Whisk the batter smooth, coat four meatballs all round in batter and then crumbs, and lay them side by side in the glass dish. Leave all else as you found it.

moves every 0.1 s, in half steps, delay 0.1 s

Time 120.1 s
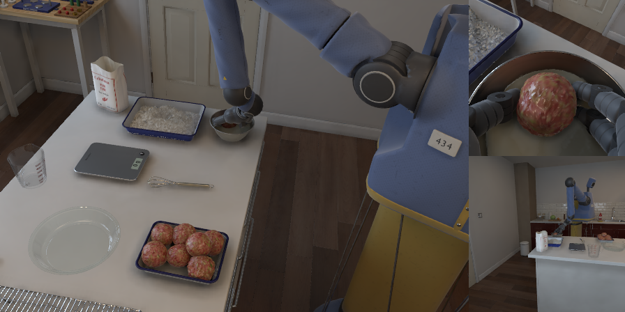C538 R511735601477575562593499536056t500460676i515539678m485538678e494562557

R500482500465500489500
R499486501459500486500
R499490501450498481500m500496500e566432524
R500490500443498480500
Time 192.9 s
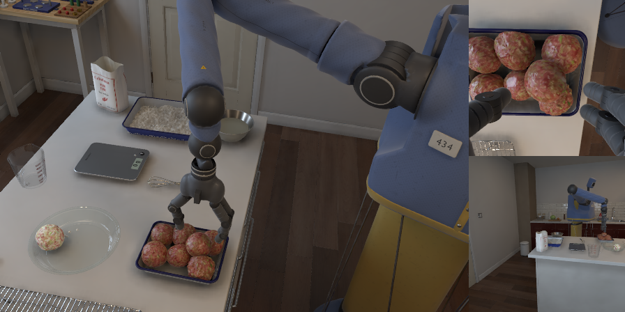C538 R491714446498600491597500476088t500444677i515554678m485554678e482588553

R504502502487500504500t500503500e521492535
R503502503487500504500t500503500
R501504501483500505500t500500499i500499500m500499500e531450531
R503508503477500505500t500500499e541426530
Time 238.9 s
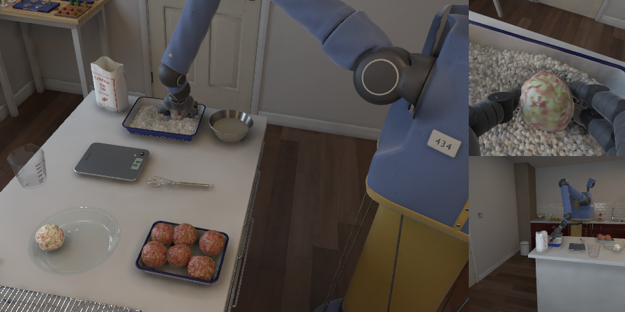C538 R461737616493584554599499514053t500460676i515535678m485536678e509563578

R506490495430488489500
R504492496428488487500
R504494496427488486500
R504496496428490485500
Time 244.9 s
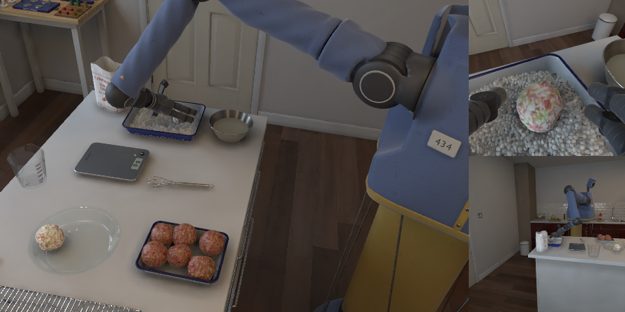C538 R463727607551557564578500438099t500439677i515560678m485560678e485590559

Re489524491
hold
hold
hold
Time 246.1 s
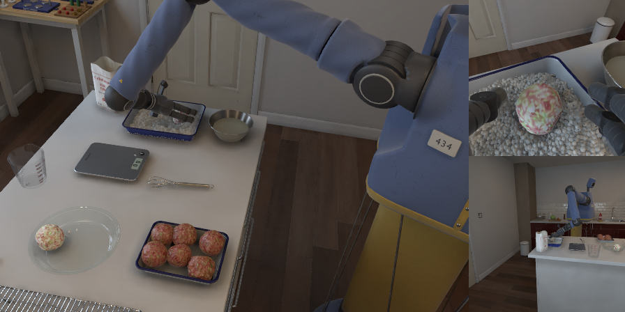C538 R463727607552556565578500438099t500439677i515560678m485560678e484590557

hold
hold
hold
hold
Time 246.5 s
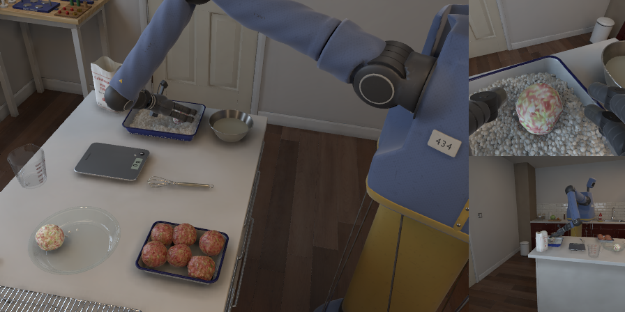C538 R463727607552556565578500438099t500439677i515560678m485560678e484590557

hold
hold
hold
hold
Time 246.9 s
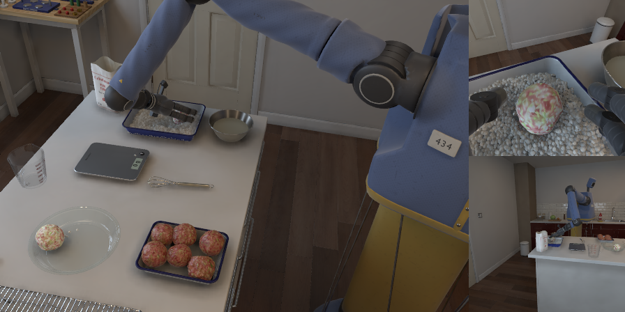C538 R463727607552556565578500438099t500439677i515560678m485560678e484590557

hold
hold
hold
hold
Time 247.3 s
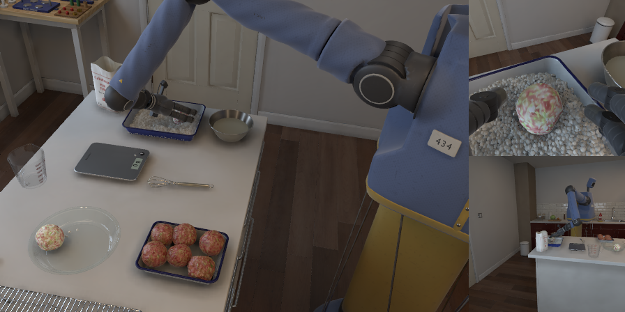C538 R463727607552556565578500438099t500439677i515560678m485560678e484590557

hold
hold
hold
hold
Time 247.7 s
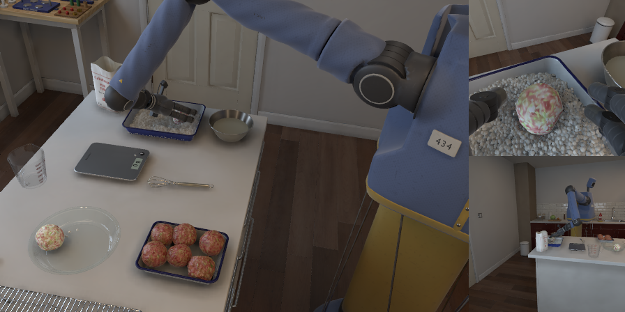C538 R463727607552556565578500438099t500439677i515560678m485560678e484590557

hold
hold
hold
hold
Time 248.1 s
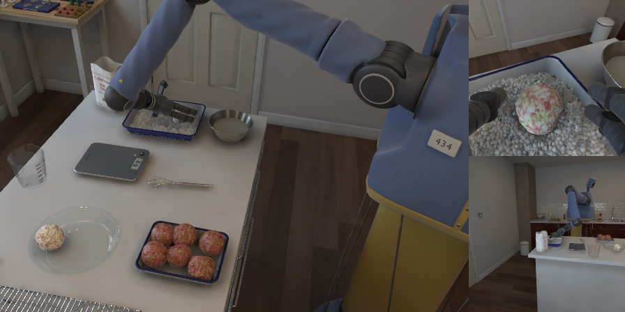C538 R463727607552556565578500438099t500439677i515560678m485560678e484590557

hold
hold
hold
hold
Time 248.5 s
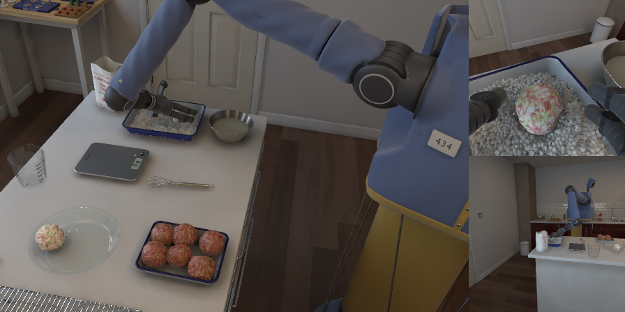C538 R463727607552556565578500438099t500439677i515560678m485560678e484590557

hold
hold
hold
hold
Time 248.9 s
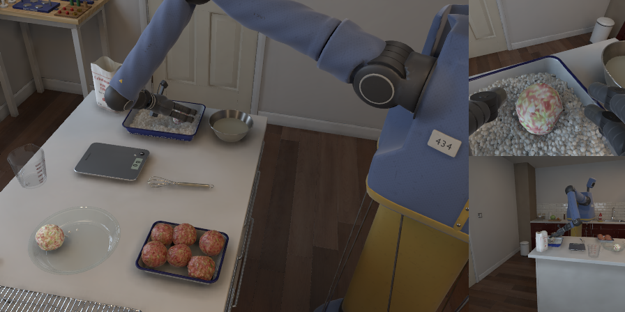C538 R463727607552556565578500438099t500439677i515560678m485560678e484590557

hold
hold
hold
hold
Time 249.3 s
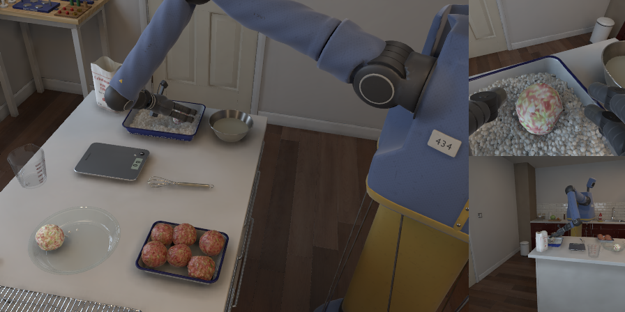C538 R463727607552556565578500438099t500439677i515560678m485560678e484590557

hold
hold
hold
hold
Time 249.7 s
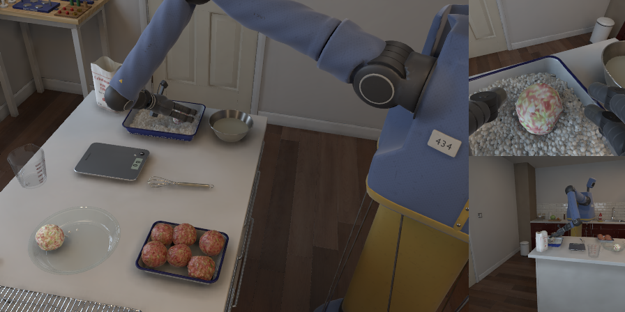C538 R463727607552556565578500438099t500439677i515560678m485560678e484590557

hold
hold
hold
hold
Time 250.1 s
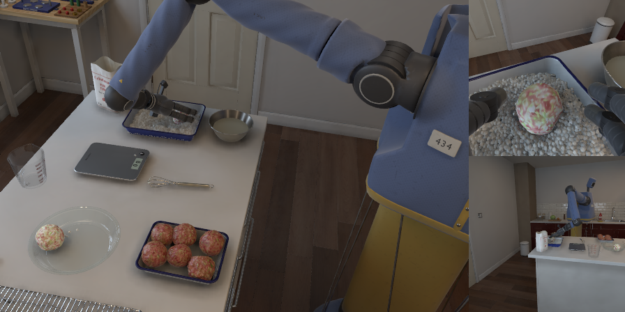C538 R463727607552556565578500438099t500439677i515560678m485560678e484590557

hold
hold
hold
hold
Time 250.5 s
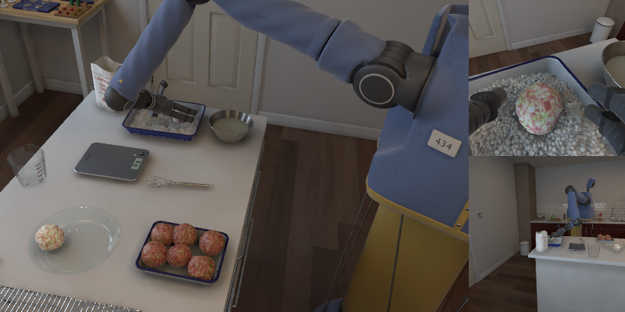C538 R463727607552556565578500438099t500439677i515560678m485560678e484590557

hold
hold
R502504511t500504500i500497500m500498500e490522493
R499514520t500512500i500489500m500490500e484528482
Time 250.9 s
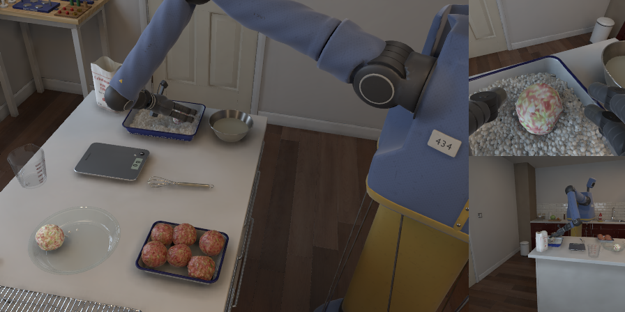C538 R463728608552556565578500438098t500439677i515560678m485560678e483590556

R501530518t500513500i500488500m500488500e482540484
R501540513t500509500i500488500m500488500e485552492
R503536506t500508500i500488500m500488500e489552500
R504526502t500511500i500488500m500488500e492542500
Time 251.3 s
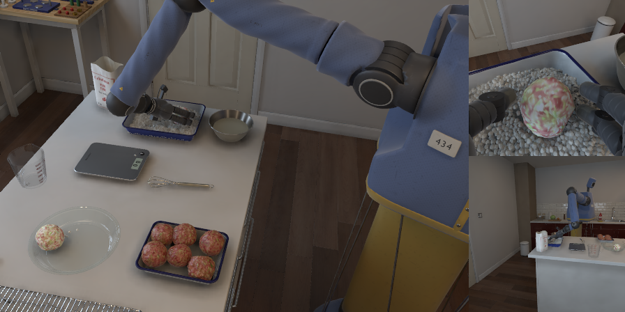C538 R463735611552556565578500437072t500452677i515546678m485547678e480596553

R506512500t500511500i500488500m500488500
Rt500512500i500488500m500488500
Rt500502500i500498500m500498500
Rt500505499i500496499m500496499
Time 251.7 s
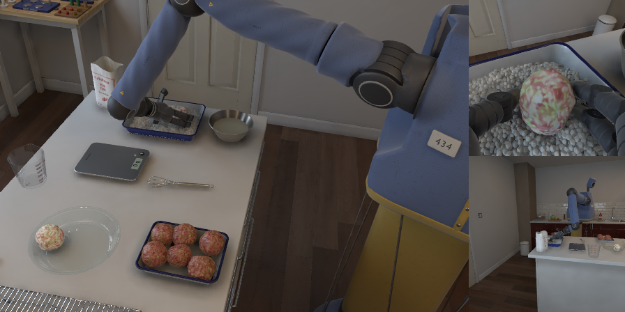C538 R463737611552556565578500437056t500460677i515537678m485538679e480597553

Rt500506499i500496499m500495499
hold
Rt500506499
hold
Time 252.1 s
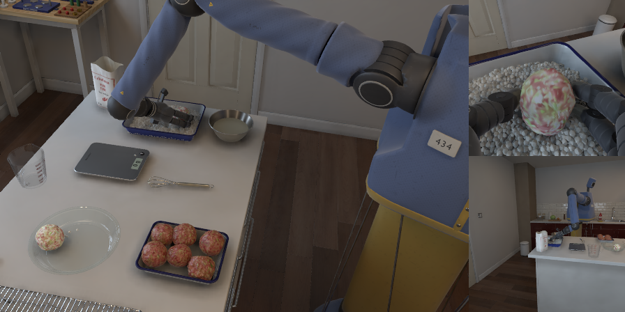C538 R463737611552556565578500438055t500460677i515538678m485538678e480597553

hold
hold
hold
hold
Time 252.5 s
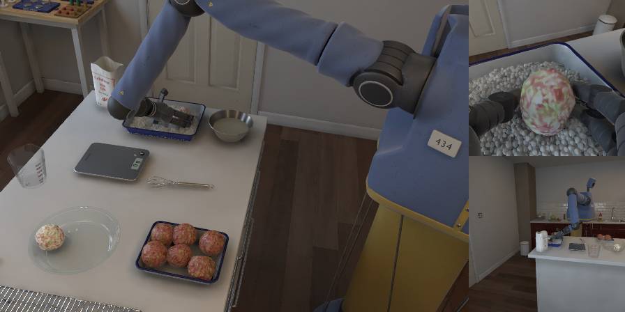C538 R463737611552556565578500438054t500461677i515538678m485538678e480597553

R501498501499500501500e496512496
R500496503493500507500
R498494504485500514500
R498492507475500520500
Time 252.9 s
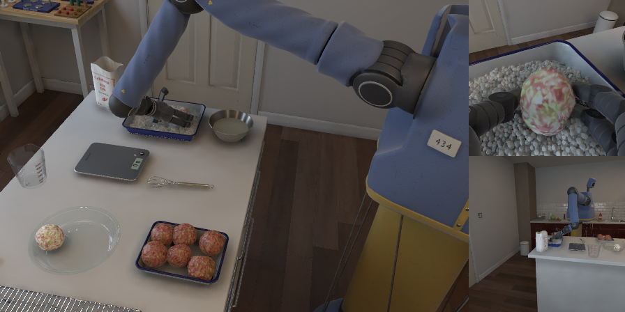C538 R462737611549561562578500437054t500461677i515538678m485538678e480591551

R498490510469500526500
R498490513466500528500
R498490513464500528500
R498490513464500528500
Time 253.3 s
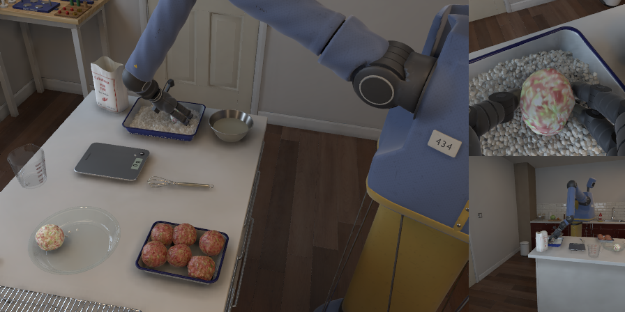C538 R461737613536582545578500437054t500461677i515537678m485537678e488571554

R498492513464500528500
R498492513465500530500
R497490514465500530500
R498492515465500530500
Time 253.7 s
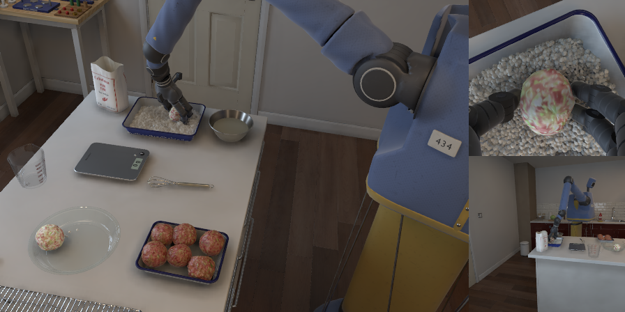C538 R459737615518596522578500437054t500461677i515537678m485537678e501559564

R499494514465500527500
R499494514468500527500
R498494513469500526500
R498494513469500526500
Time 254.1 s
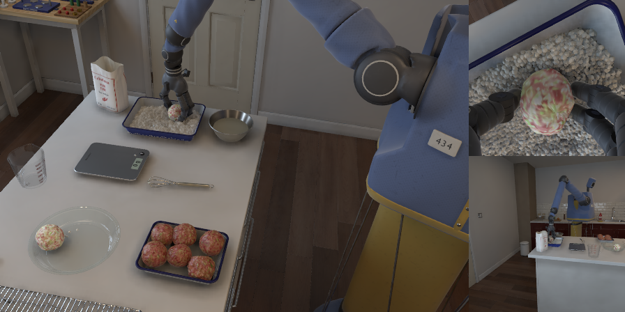C538 R458736617499600499578500437054t500461677i515537678m485537678e513557578

R498494510471500524500
R500496508474498522500
R498496510475498520500
R498496510475500520500
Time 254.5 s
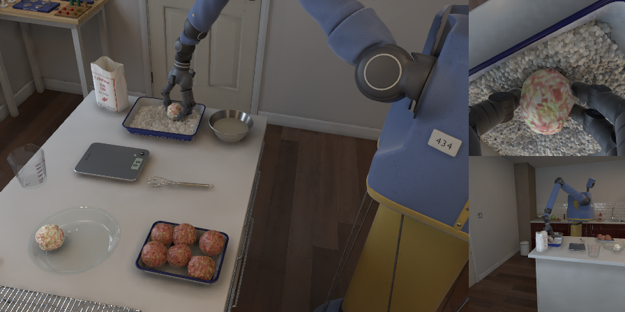C538 R457736619483596479578500438054t500461677i515537678m485537678e525561591

R498498507475500520500
R498498507477500519500
R498498507478500520500
R498496507479500519500
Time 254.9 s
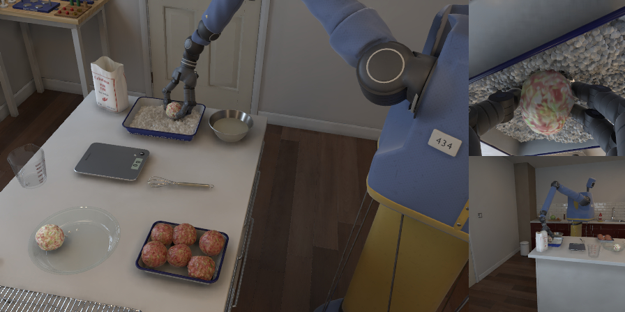C538 R456736621470588462578500438054t500461677i515537678m485537678e537570604

R498496507478500518500
R498498504477500519500e550582554
R497498506475500520500e542590548
R497496506477498519500e537592542
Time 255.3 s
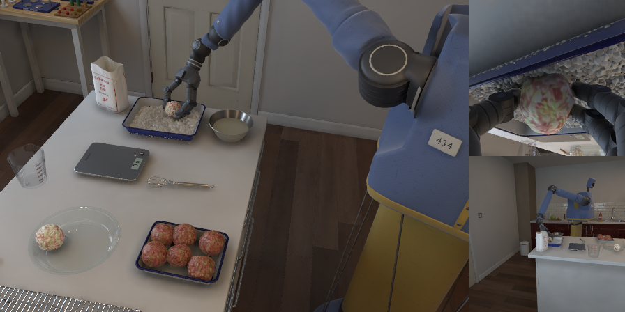C538 R455736622459575448578500438053t500461677i515537678m485537678e548583614

R497480503485488511500
R497460500497476503500e501526507
R492444483509462497500e476488486
R487438463514454495500e452466469
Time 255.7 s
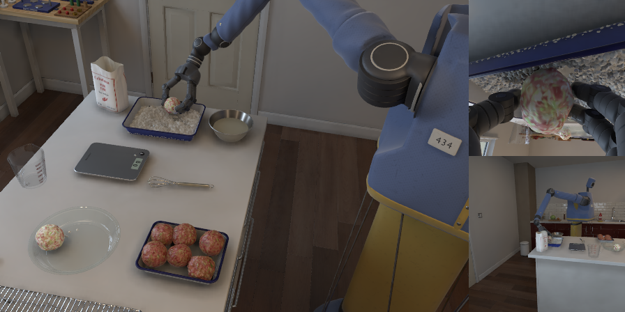C538 R454730622466571439587501452053t500461677i515537678m485537678e549586615

R483450434516454493500e432458457
R478470411514458492500e431462452
R476482394514460495500e432466451
R473486383514458498500e433468448
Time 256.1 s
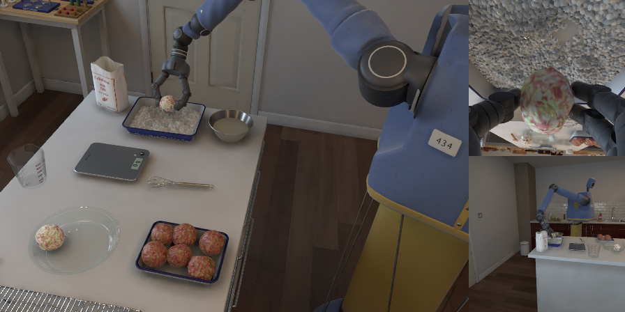C538 R450723605489579440598500482053t500461677i515537678m485537678e536573605

R475488376514456498500e434472447
R474488369516456499500e437478447
R472488367517456501500e440488450
R472488367515456502500e444498454
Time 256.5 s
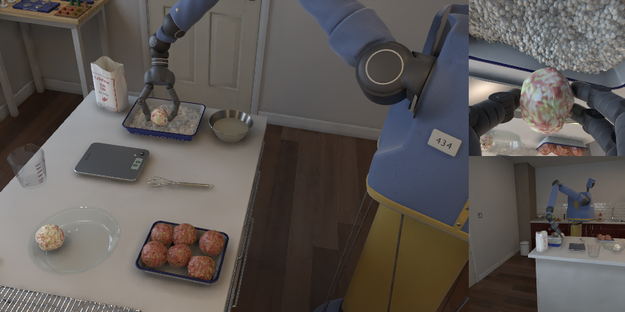C538 R445721578507586449599501515053t500461677i515537678m485537678e525565593

R475488376515458502500e445506458
R479490389514462503500e442504453
R481490397511464503500e437496441
R483490396510464505500e435494433
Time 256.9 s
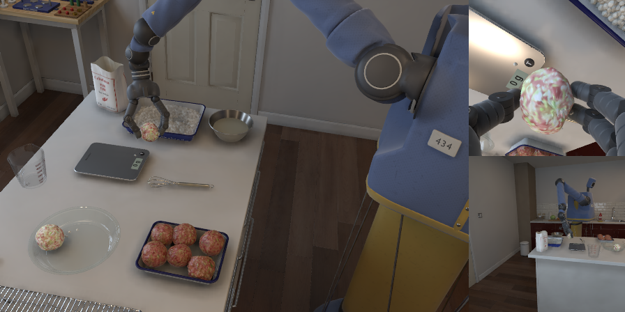C538 R440720554518590461590500543053t500461677i515537678m485537678e515562583

R481488392511464506500e437496433
R481490389512464508500
R480490387511464509500
R480488387508462509500
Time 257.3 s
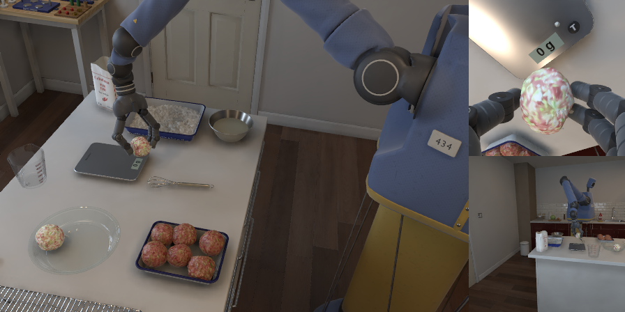C538 R436718531522594475575500566053t500461677i515537678m485537678e504559569

R480488387510462510500
R481488389508462512500
R484488389505464512500
R484488392505464512500
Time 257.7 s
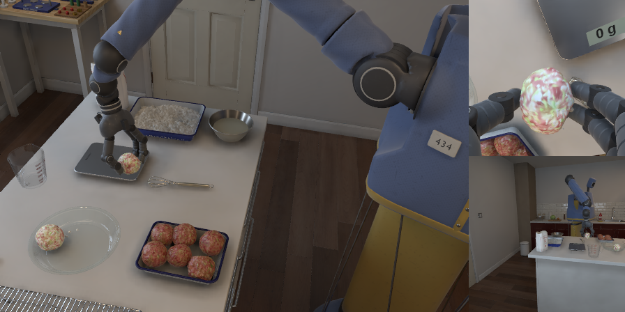C538 R431717507520597487554500584053t500461677i515537678m485537678e495558554

R483488393507464513500
R484488392505464514500
R484490392504464513500
R484490389502462514500e463510425
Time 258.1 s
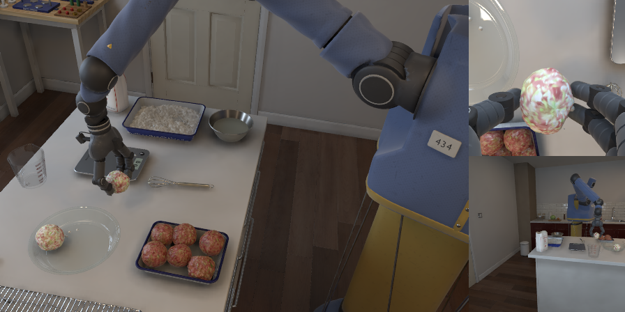C538 R427715484514599496529500596053t500461677i515537678m485537678e487557538

R484490386501460516500e464532446
R484490386499460514500e467532446
R483494393499462514500e472514425
R488492413498470513500t500505499e480500429
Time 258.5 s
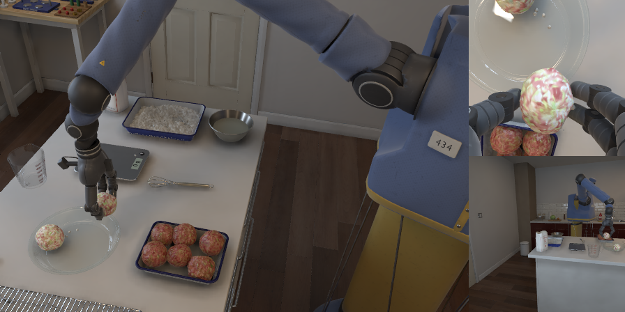C538 R422715460504600500499500600053t500461677i515537678m485537678e481560523

R494494440498480510500e486502450
R498492472497490506500e491506478
Re493510493
hold
